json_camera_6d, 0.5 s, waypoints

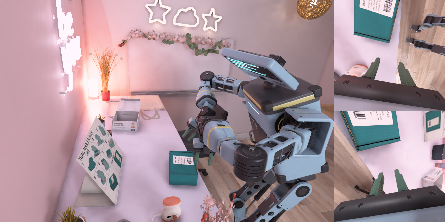R 125 167 1415, -58 74 33, -81 -53 -23, 30. L 176 248 1087, -5 92 40, 100 4 2, 50. Base. Camera 839, 5 -91 -40
{"right": {"position": [0.125, 0.167, 1.415], "rotation": [-0.005, 0.401, -0.916, -0.814, -0.533, -0.230], "gripper": 0.030}, "left": {"position": [0.176, 0.248, 1.087], "rotation": [-0.002, -0.397, 0.918, 0.999, 0.044, 0.021], "gripper": 0.050}, "base": [0.000, 0.000, 0.000]}

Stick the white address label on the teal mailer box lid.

{"done": true}
